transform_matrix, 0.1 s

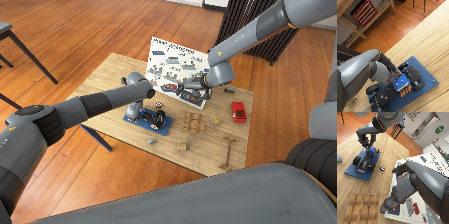R 521 -209 176, -1 -1 -100, 77 64 -1, 96, tips 17 -13 122, 29 106 123, 6 107 125, -18 107 121. L 546 64 74, 25 -16 -96, 74 -60 29, 0, tips 17 -41 123, 24 -55 124, 6 -54 124, -14 -43 56. Base. Head -13 58. Camera 118 -15 736, 52 -12 -85, -22 -98 0
right matrix: -0.643 0.766 -0.006 0.521 0.766 0.643 -0.013 -0.209 -0.007 -0.013 -1.000 0.176; gripper: 0.096; thumb: 0.017 -0.013 0.122; index: 0.029 0.106 0.123; middle: 0.006 0.107 0.125; ring: -0.018 0.107 0.121
left matrix: 0.622 0.743 0.248 0.546 0.782 -0.603 -0.157 0.064 0.033 0.292 -0.956 0.074; gripper: 0.000; thumb: 0.017 -0.041 0.123; index: 0.024 -0.055 0.124; middle: 0.006 -0.054 0.124; ring: -0.014 -0.043 0.056
base: 0.000 0.000 0.000
head: -0.219 1.007

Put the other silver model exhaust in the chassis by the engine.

right index: 0.029 0.106 0.124
left matrix: 0.622 0.743 0.248 0.546 0.782 -0.602 -0.158 0.064 0.032 0.292 -0.956 0.070; thumb: 0.021 -0.066 0.112; index: 0.023 -0.041 0.118; middle: 0.006 -0.042 0.118; ring: -0.013 -0.042 0.056
head: -0.216 1.006
